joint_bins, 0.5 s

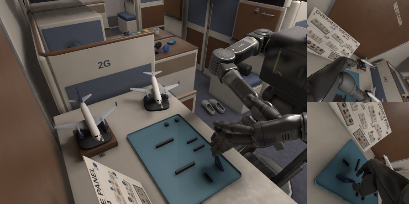R joints 92 -11 -98 72 -131 92 -103, 518 115 75, 6 -31 -95, 100 5 5, 11, tips 15 29 124, 15 65 125, 6 44 75, -10 40 66, -22 39 60. L joints 64 35 -13 87 81 -76 78, 592 194 366, 7 -98 -16, -93 -13 34, 96, tips 15 12 123, 21 -106 124, 4 -106 125, -13 -107 122, -28 -104 102. Torso joints 275. Base. Camera 928 464 694, -31 -73 -60, -91 41 -3

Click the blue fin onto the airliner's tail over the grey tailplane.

104 120 132 114 103 125 126 29 128 128 128 128 128 128 128 128 128 128 128 128 128 128 128 128 128 128 128 128 128 128 255 128 128 128 128 128 128 128 128 128 128 128 128 128 128 128 128 128 128 128
